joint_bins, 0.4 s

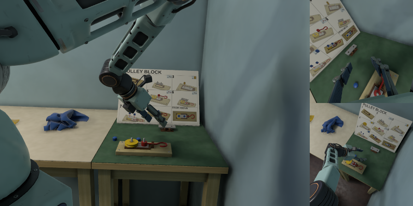R joints 29 59 59 119 -126 63 -63, 617 87 95, 69 -16 -70, -20 -98 2, 71. Torso joints 411. Base. Camera -37 -305 364, 83 50 -25, 53 -85 4

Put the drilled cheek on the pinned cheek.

145 130 121 104 114 60 72 167 127 128 128 128
